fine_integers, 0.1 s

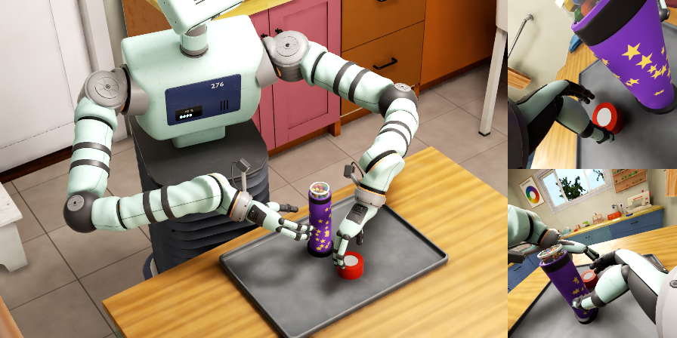R 569 92 109, -8 90 -43, 100 9 1, 60, tips 13 3 105, 18 75 105, 3 75 106. L 648 170 61, 0 0 -100, -58 82 0, 67, tips 13 1 105, 18 -79 106, 3 -79 106. Base. Camera 1823 -345 1270, -77 21 -61, 30 95 -6
56920,9161,10947,-14429,-15823,-9223,6020,1261,257,10456,1773,7525,10549,347,7550,10550,64791,16951,6064,9477,-29951,46,6666,1291,53,10473,1791,-7881,10575,324,-7866,10558,0,0,0

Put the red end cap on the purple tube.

56916,9159,10951,-14427,-15823,-9226,6046,1270,228,10462,1770,7545,10548,350,7569,10552,64808,17002,5731,9477,-29951,43,6677,1298,43,10476,1787,-7902,10573,329,-7886,10559,2,1,1
